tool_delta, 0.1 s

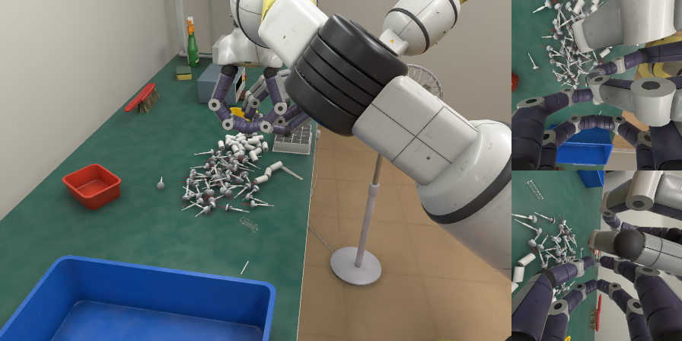R -6 466 960, -92 34 -20, -34 -94 -1, 11, tips 30 -18 233, 29 18 233, -29 10 234, -29 -8 234. L -17 462 861, -4 97 -26, 99 1 -11, 11, tips 30 18 211, 29 -19 212, -29 -9 210, -29 10 210. Camera 663, 0 56 83, 100 0 0

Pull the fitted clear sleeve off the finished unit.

R500500500500500500489t500523489i500466484m500464480r500536480 L499502499500500500504t500503500i500496500m500497500r500503500
